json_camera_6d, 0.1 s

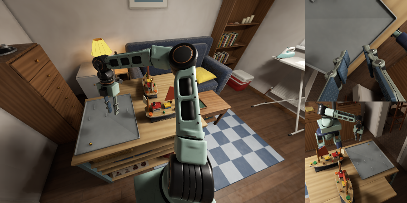R -242 54 639, -6 82 57, 95 22 -23, 32. Base. Head -16 45. Camera 1534, 0 -71 -71
{"arm": {"position": [-0.242, 0.054, 0.639], "rotation": [0.318, -0.524, 0.790, 0.947, 0.224, -0.232], "gripper": 0.032}, "base": [0.000, 0.000, 0.000], "head": [-0.277, 0.785]}

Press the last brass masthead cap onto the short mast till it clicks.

{"arm": {"position": [-0.284, 0.090, 0.634], "rotation": [0.229, -0.614, 0.755, 0.973, 0.164, -0.162], "gripper": 0.031}, "base": [0.000, 0.000, 0.000], "head": [-0.276, 0.784]}
